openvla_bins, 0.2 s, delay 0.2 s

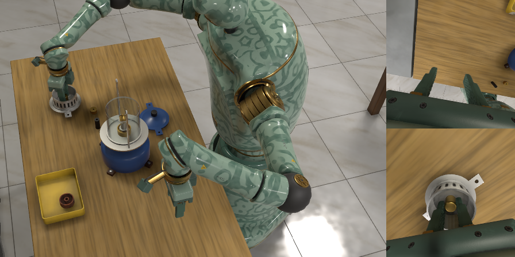R -457 -115 1829, -4 65 76, 14 -75 65, 23. L -44 184 1287, -5 65 76, -31 -73 61, 55. Base. Camera 1361, 5 -66 -75

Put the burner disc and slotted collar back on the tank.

142 122 97 128 128 128 0 128 128 128 128 128 128 128 128 128 128
